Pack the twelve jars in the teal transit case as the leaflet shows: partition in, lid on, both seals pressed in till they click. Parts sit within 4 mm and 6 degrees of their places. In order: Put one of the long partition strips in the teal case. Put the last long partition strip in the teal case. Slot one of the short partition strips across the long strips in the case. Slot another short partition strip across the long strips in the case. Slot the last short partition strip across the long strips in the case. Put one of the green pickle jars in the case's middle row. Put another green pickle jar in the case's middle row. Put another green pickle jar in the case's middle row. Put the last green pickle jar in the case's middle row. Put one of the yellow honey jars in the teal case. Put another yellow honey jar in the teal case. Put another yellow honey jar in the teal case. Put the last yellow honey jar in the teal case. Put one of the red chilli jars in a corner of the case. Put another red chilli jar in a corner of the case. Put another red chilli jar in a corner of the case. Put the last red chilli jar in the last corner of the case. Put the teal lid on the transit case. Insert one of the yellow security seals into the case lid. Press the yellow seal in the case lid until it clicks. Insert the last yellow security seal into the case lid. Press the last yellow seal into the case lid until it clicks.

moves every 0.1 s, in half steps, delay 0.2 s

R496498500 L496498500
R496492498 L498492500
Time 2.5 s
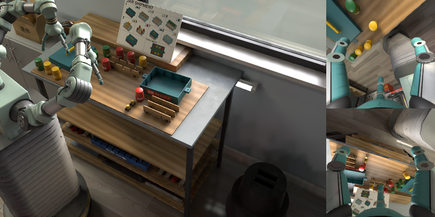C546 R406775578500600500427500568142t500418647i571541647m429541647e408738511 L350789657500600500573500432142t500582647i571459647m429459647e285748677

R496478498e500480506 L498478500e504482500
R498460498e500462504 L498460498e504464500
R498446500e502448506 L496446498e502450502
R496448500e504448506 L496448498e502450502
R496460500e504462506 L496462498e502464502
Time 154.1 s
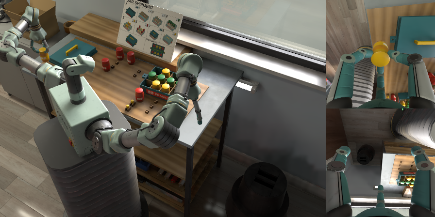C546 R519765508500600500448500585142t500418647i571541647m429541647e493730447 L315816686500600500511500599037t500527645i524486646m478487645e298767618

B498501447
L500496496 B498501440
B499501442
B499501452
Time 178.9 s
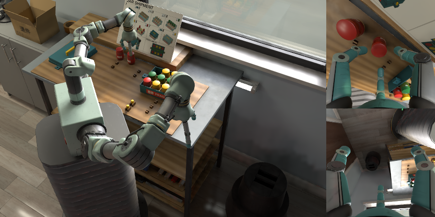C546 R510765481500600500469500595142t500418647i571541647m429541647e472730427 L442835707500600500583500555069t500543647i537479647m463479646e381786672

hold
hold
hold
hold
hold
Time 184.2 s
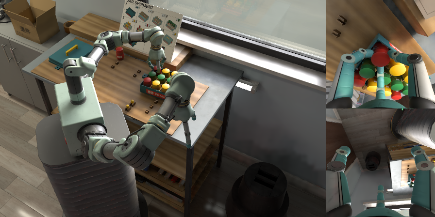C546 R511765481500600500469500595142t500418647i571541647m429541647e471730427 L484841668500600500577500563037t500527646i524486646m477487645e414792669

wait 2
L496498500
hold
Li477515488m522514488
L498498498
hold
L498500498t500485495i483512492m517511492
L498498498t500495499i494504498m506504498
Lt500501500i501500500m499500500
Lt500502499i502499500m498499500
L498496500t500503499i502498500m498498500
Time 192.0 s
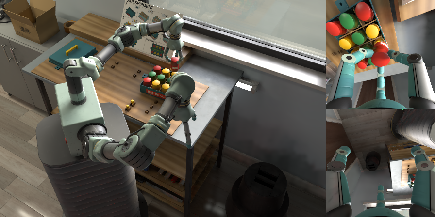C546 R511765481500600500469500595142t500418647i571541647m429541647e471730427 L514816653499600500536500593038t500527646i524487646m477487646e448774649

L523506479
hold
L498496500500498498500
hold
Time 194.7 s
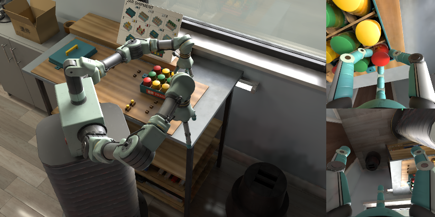C546 R511765481500600500469500595142t500418647i571541647m429541647e471730427 L524839647500600500535500594046t500531646i527485646m473485646e453788646

L416458537500490500500e431494558
L393468549500482500500
L375482556500474500500i501499500
L371490556500472500500
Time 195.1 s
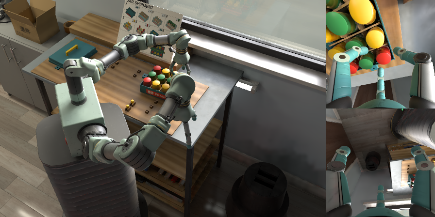C546 R511765480500600500469500595142t500418647i571541647m429541647e471730427 L515832650500600500532500595068t500542646i537479646m464479646e442786655

L371494556498472502500
L373496556498472502500
L373498554498472502500
L373498554500472500500
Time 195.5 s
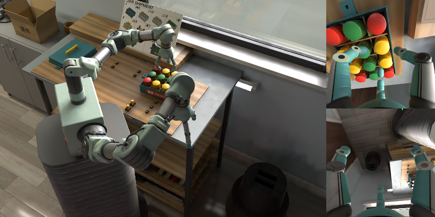C546 R510765481500600500469500595142t500418647i571541647m429541647e471730427 L493831660500600500516500599069t500542646i537479646m463479646e421788667

L373498554500472500500
L373498556500472500500
L373498556500470502500
L373498556500470502500
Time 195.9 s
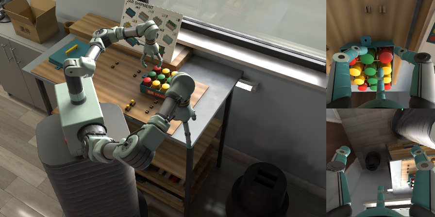C546 R511765481500600500469500595142t500418647i571541647m429541647e471730427 L471831670501600500499500600069t500542646i537479646m463479646e399788672

L373496554500472502500
L373496554500472500500
L373496554500472500500
L373498554500472500500
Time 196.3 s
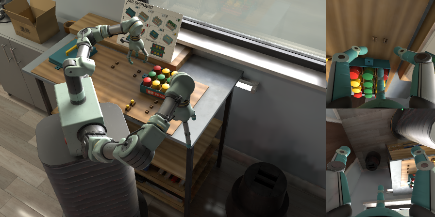C546 R511765481500600500469500595142t500418647i571541647m429541647e471730427 L449831680500600500482500598069t500542646i537479646m463479646e378788672

L373498554500472502500
L373496554500472502500
L373496554500472500500
L373496554500472500500
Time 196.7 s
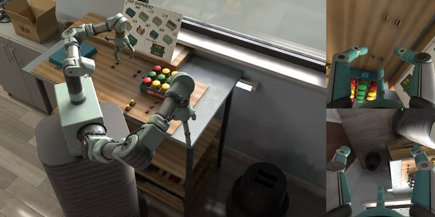C546 R510765481500600500469500595142t500418647i571541647m429541647e472730427 L428831689500600500466500594069t500542646i537479646m463479646e360785668

L373498554500472500500
L373498554500470502500e436492468
L373498554500472500500e440498468
L375496554500472500500
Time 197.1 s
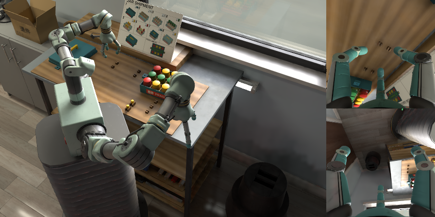C546 R510765481500600500469500595142t500418647i571541647m429541647e472730427 L406831699500600500450500587069t500542646i537479646m463479646e345783662

L375496554500472500500
L373496554502470502500
L373498554502470502500
L373498554502472502500
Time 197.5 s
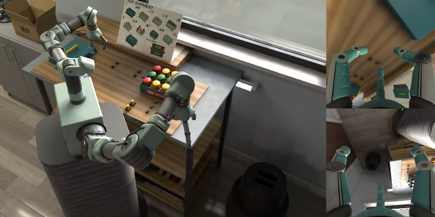C546 R510765481500600500469500595142t500418647i571541647m429541647e472730427 L384831709500600499436501577069t500542646i537479646m463479646e337782657

L373502554500472500500
L375506554500472500500e502502502
L383518549502478500500
L396528544502484502500
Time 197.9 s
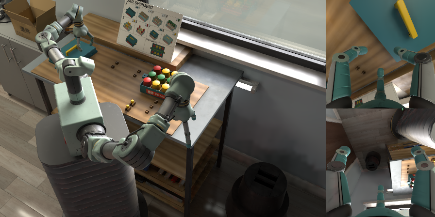C546 R510765481500600500469500595142t500418647i571541647m429541647e472730427 L363831718500600499424501565069t500542646i537479646m463479646e334780655

L426534531
L459532517
L486522505
hold
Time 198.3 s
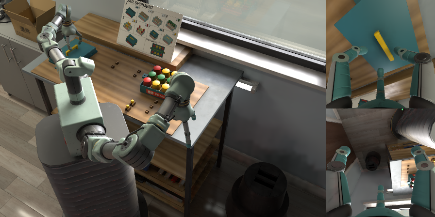C546 R510765481500600500469500595142t500418647i571541647m429541647e472730427 L346837726500600500418500558069t500542646i537479646m463479646e337782656

hold
hold
hold
L500518498t500497500i497502500m503502500
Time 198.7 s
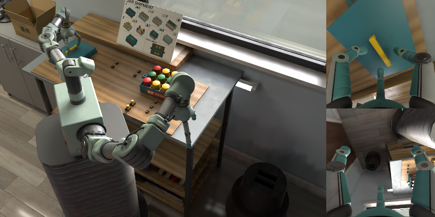C546 R511765481500600500469500595142t500418647i571541647m429541647e472730427 L345839726500600500418500558069t500542646i537479646m463479646e337783656

L500536498500498498500t500489500i490506500m510506500
L500538498t500489500i490506500
L500522498t500489500i490506500m510506500
L500506498500500500500t500489500i490506500m509505500
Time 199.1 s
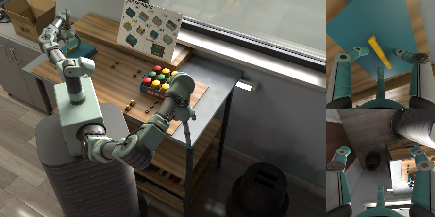C546 R510765481500600500469500595142t500418647i571541647m429541647e472730427 L345844726500600500418500557052t500533646i530483646m470483646e337785657

L500498496t500489500i490506500m509505500
Lt500489500i490506500m510506500
Lt500489500i489506500m510506500
Lt500493500i493504500m509505500
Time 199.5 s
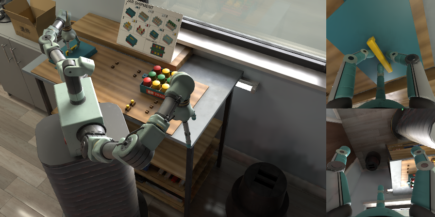C546 R511765481500600500469500595142t500418647i571541647m429541647e472730427 L346845726500600500418500557023t500518646i517490647m482490647e337786657

Lt500495496i491506494m508505495
Lt500484489i480513484m519513485
Lt500475483i472519475m527518476
Lt500474483i478518480m522517481
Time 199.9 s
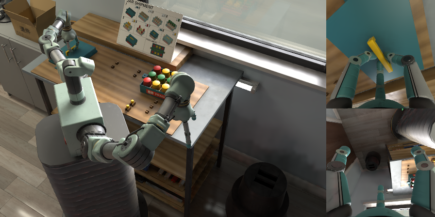C546 R511765481500600500469500595142t500418647i571541647m429541647e472730427 L345845726500600500418500557012t500517646i509492644m491492644e337786657

L500492496t500472483i481519484m518518484
L500480496i482519484
L504464494t500473483i482520483m517519484
L517438487500502500500
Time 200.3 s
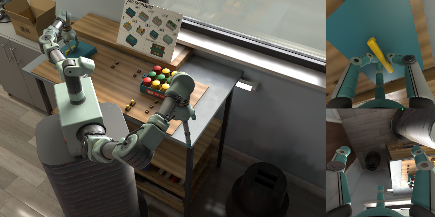C546 R510765481500600500469500595142t500418647i571541647m429541647e472730427 L345845726500600500418500557007t500516645i505493642m494493642e336786656

L539418476500506500500t500473483i478517479m522516480e491470491
L570416458500516500500
L595428444502526500500
L610450433500534500500
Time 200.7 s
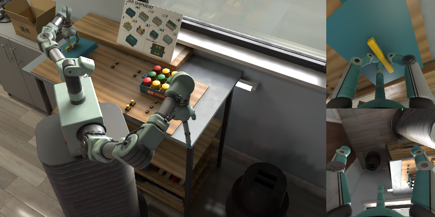C546 R510765481500600500469500595142t500418647i571541647m429541647e472730427 L353832722500600500421500561007t500517645i505493642m494493642e335781655

L618466431500536498500
L620478429500536498500
L620484431500536498500e513508509
L620486429500536498500e525514521
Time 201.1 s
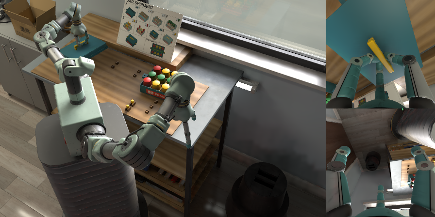C546 R511765481500600500469500595142t500418647i571541647m429541647e472730427 L371827712500600501434500575007t500517645i505493642m494493642e333778654

L620486429500536498500
L622484429500536498500
L620486429500536500500
L620486429500536500500
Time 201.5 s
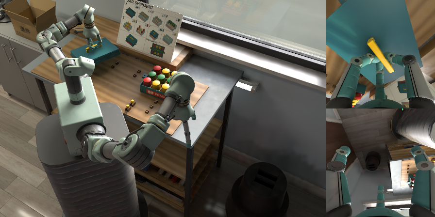C546 R510765481500600500469500595142t500418647i571541647m429541647e472730427 L395825699500600501454499589007t500517645i505493642m494493642e338780657

L620486429500536500500
L620486431500536498500i479517481m522516481
L620486431500536498500
L620486429500536498500
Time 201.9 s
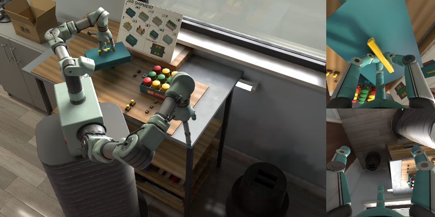C546 R511765481500600500469500595142t500418647i571541647m429541647e472730427 L416823688500600501474499596007t500517645i505493642m494493642e349781664

L622484429502536500500
L622484429502536500500
L622486429500536500500
Re502502502 L620486429500536500500e631514518
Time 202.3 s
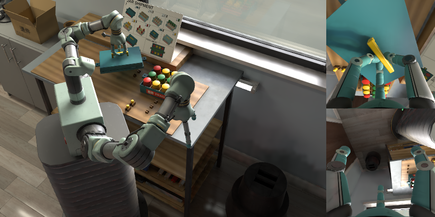C546 R511765481500600500469500595142t500418647i571541647m429541647e472730427 L434822677501600502492498600007t500517645i505493642m494493642e368785670

Re500502502 L620486429500536500500e629496508
L620484429502536500500e624478501
L620484429502536498500e626470492
L620484429502536498500e627468484
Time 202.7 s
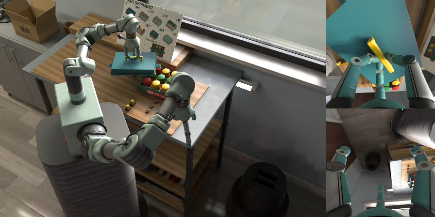C546 R511765481500600500469500595142t500418647i571541647m429541647e472730427 L456820666500600502514498599007t500517645i505493642m494493642e390786673

L620486429502534498500
L620486429502536500500
L618488431502534500500
L608494435500528500500
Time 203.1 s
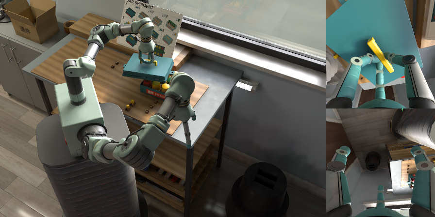C546 R511765481500600500469500595142t500418647i571541647m429541647e471730427 L477818654501600502535497594007t500517645i505493642m494493642e412781670

L595500444500518498500
L564508460
L535514478
L511510491
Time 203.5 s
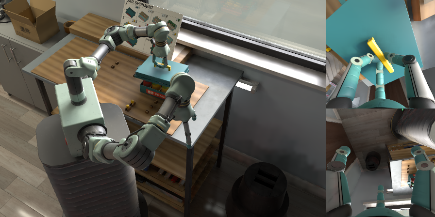C546 R511765481500600500469500595142t500418647i571541647m429541647e471730427 L494819644501600502547498588007t500517645i505493642m494493642e429780663

hold
L498498498
hold
Li480518481
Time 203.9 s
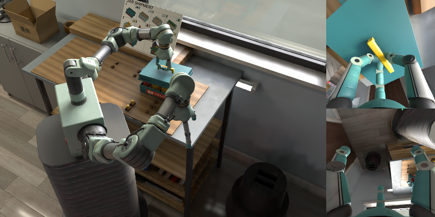C546 R510765481500600500469500595142t500418647i571541647m429541647e471730427 L496821643502600502547497588007t500517645i505493642m494493642e431781662

L498496498502500500500
L496498498506502498500
L494500496510504495500
L492506496512504493500
L494514496510504493500
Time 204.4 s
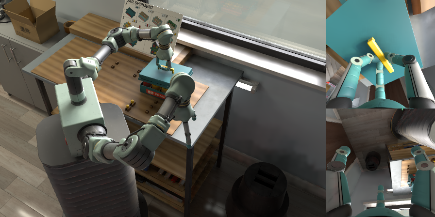C546 R511765481500600500469500595142t500418647i571541647m429541647e471730427 L496821643502600504547495588007t500517645i505493642m494493642e430781662

L496526498
L496536498
L498540500
L498534500
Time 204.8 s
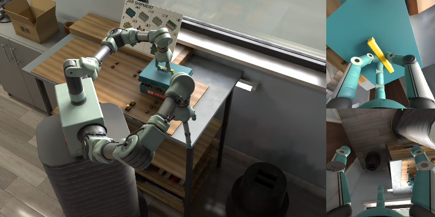C546 R511765481500600500469500595142t500418647i571541647m429541647e471730427 L496824643505599509549489587007t500517645i505493642m494493642e429784663

L498528500
L496522498
hold
L498504498
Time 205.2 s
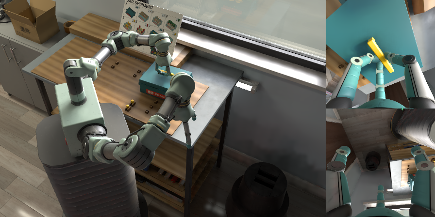C546 R511765481500600500469500595142t500418647i571541647m429541647e471730427 L496831643505599509549490587007t500517645i505493642m494493642e429788664

L498498498502500500500
hold
hold
Lt500478488i484513487m517512487
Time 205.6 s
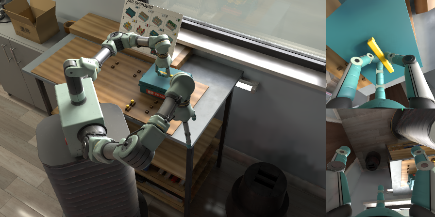C546 R511765481500600500469500595142t500418647i571541647m429541647e471730427 L496832643505599510549489587007t500517645i505493642m494493642e429788664

Lt500492496i494505496m506504496
Lt500501500i501500500m499500500
L498494500t500502500i502499500m498499500
L498486500t500502500i502499500m498499500
L498476500t500503499i503499500m497499500
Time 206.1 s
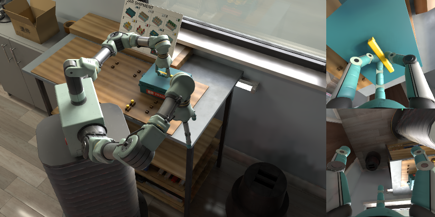C546 R511765481500600500469500595142t500418647i571541647m429541647e471730427 L496832643505599510549489587012t500520646i507492642m492492642e429788664

L498464500t500506500i512496502m490496502
L498458500i514496503m489496503
L498474498t500503501i511497503m491497503
L498494498m494498502
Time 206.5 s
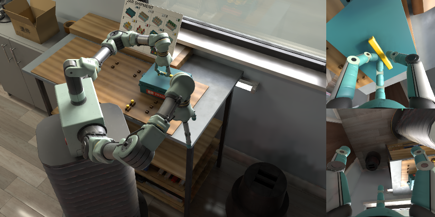C546 R511765481500600500469500595142t500418647i571541647m429541647e471730427 L496827643505599510549489587029t500525646i518488645m482488644e429785663

L498508498i502499501
L498506500
Li501500501m499500501
Lm499500501
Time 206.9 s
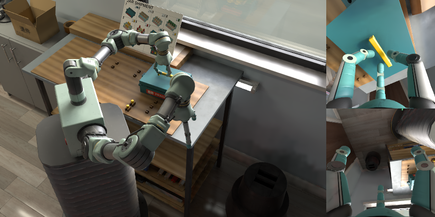C546 R511765481500600500469500595142t500418647i571541647m429541647e471730427 L496827643505599510549489587035t500526647i521487646m479487646e429785663

hold
hold
hold
L496498500
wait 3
L498498500
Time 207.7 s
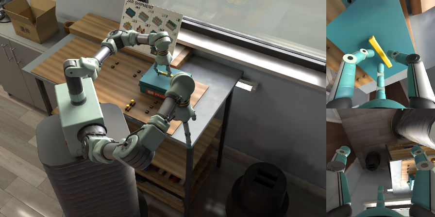C546 R511765481500600500469500595142t500418647i571541647m429541647e471730427 L495828643505599510549489587036t500526647i522487647m478487647e429785663

B502494500
B504483500
B508470500
B511458500
B514448499
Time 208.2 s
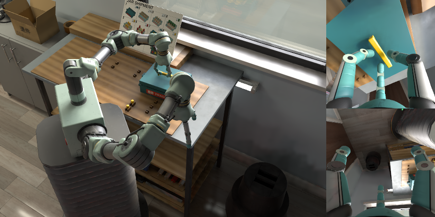C546 R512764479500600499468501595142t500418647i571541647m429541647e475730422 L497828641506599509549489587036t500526647i522487647m478487647e432785658

B515441500
B516436500
B517435500
B517436500
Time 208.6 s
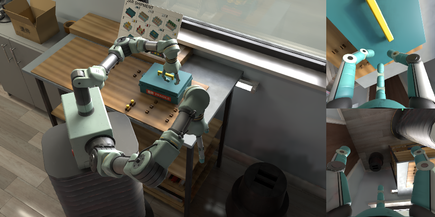C546 R527765455500600500469500595142t500418647i571541647m429541647e487730402 L512828617505599510549489586036t500526647i522487647m478487647e445785638

B516440500
B514446500
B512456500
B509466500
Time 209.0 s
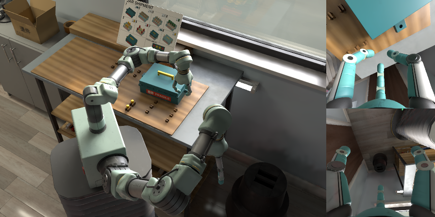C546 R540765436500600500469500595142t500418647i571541647m429541647e501730381 L524828598505599510549489587036t500526647i522487647m478487647e459785617

B505479500
B502491500
hold
hold
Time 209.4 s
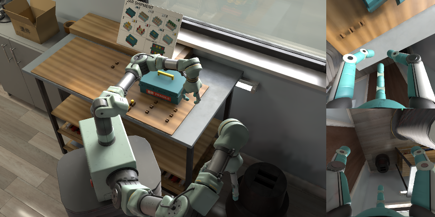C546 R547765425500600501469499595142t500418647i571541647m429541647e507730372 L532827587505599510549489586036t500526647i522487647m478487647e464785609

hold
hold
hold
hold
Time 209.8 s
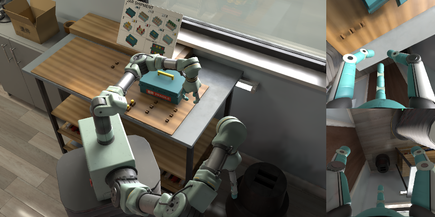C546 R546765427500600500469500595142t500418647i571541647m429541647e507730372 L531828589506599510549489587036t500526647i522487647m478487647e464785609

hold
hold
hold
hold
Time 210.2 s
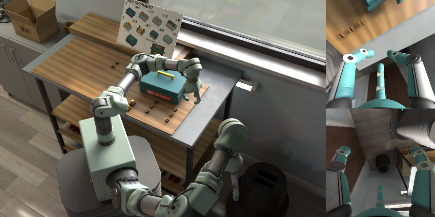C546 R546765425500600500469500595142t500418647i571541647m429541647e507730372 L531828588505599510549489586036t500526647i522487647m478487647e464785608

hold
L496498500t500499500i499500500m501501500
L484500505500502500500t500498499i497502499m503502499
L467504516500506500500t500489496i487508494m513508494
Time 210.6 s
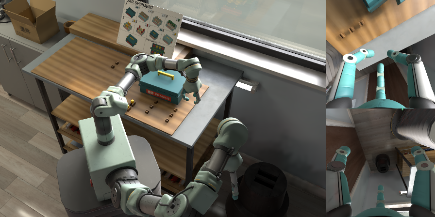C546 R546765426500600500469500595142t500418647i571541647m429541647e507730372 L531828588505599510549489587036t500526647i522487647m478487647e464785609

L438510532498512502500t500498500i497502499m503502499
L409516546496516504500t500491497i489506495m511506495
L385520553496520504500t500502502i504497503m496497503
L373522556496524504500t500497499i496502499m504502499
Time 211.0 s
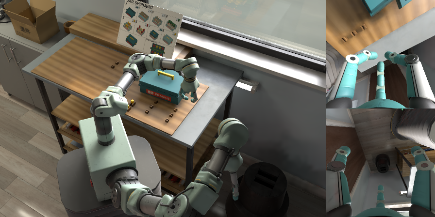C546 R546765426500600500469500595142t500418647i571541647m429541647e507730372 L525829591505599509553489584020t500520645i515492644m485492644e455786612

L369522552496524504500t500504502i506496503m494497503
L367522548494524504500
L364524542494524504500m495497502
L364524538496524504500
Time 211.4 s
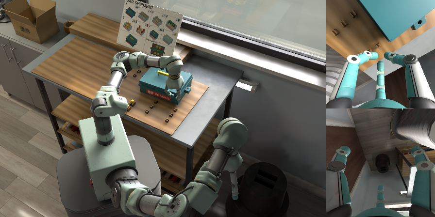C546 R546765426500600500469500595142t500418647i571541647m429541647e507730372 L504833601504600506564492577020t500519645i515491645m485491645e432788618

L362524534496524504500
L362524530496524504500
L359526527494524504500
L361526520494524504500
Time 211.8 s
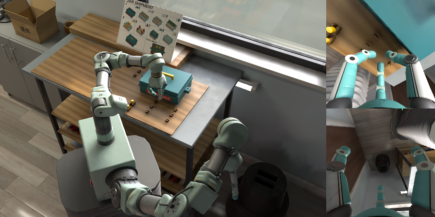C546 R546765426500600500469500595142t500418647i571541647m429541647e507730372 L480838607503600503574496567026t500521646i518489646m482489646e406788616

L371528514496520504500
L386530509498514502500e393490454
L418530505
L452526503
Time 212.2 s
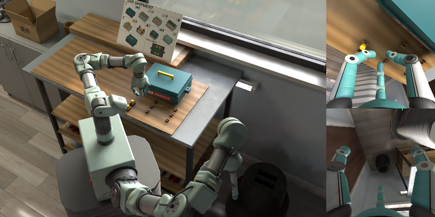C546 R546765426500600500469500595142t500418647i571541647m429541647e507730372 L457843611501600500583499556026t500521646i518489646m482489646e384785609

L480516499
hold
hold
hold
